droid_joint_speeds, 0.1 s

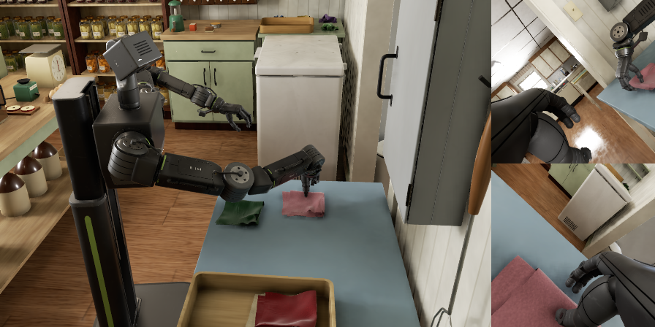R joints 68 1 -63 43 82 -66 -49, 615 56 781, 0 -4 -100, 17 98 -4, 29, tips 13 19 104, 20 60 105, 6 60 105, -8 34 55, -18 33 50. L joints 68 112 -84 142 29 -14 59, 406 320 926, 47 -17 -87, -82 28 -50, 34, tips 12 -16 104, 20 -62 106, 5 -63 105, -8 -34 55, -18 -33 50. Torso joints 616. Base. Camera 357 -1388 1675, 3 88 -47, 100 -5 -3

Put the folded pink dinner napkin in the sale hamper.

[-0.01, -0.02, 0.00, -0.04, 0.00, 0.01, -0.03, 0.64, 0.000, 0.000, 0.000, 0.000, 0.000, 0.000, 0.000, 0.000, 0.000, 0.000, 0.000, 0.000, 0.000, 0.000, 0.000, 0.00, 0.00, 0.00, 0.00, 0.00, 0.00, 0.00, 0.57, 0.000, 0.000, 0.000, 0.000, 0.000, 0.000, 0.000, 0.000, 0.000, 0.000, 0.000, 0.000, 0.000, 0.000, 0.000, 0.000, 0.000, 0.000, 0.00]
